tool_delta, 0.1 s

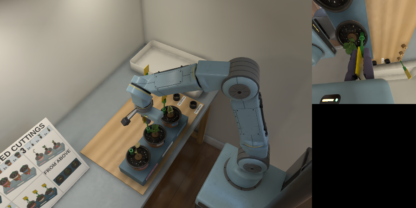R -72 799 562, 0 100 4, -84 -2 54, 11. Base. Camera 1797, -3 78 62, 100 4 0

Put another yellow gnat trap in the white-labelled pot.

R500500501500500500510
